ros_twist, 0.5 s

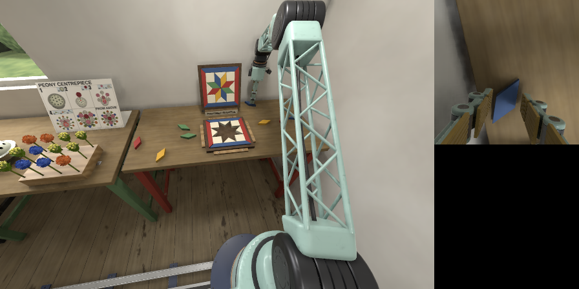R 1022 -207 57, -1 1 -100, -94 34 1, 51. Base. Camera 58 199 653, 66 -9 -75, -13 -99 0

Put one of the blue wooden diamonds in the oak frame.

twist: {linear: {x: 0.000, y: -0.001, z: -0.029}, angular: {x: 0.00, y: 0.01, z: -0.02}}
gripper: {position: 0.051}
cmd_vel: {linear: {x: 0.000, y: 0.000}, angular: {z: 0.000}}
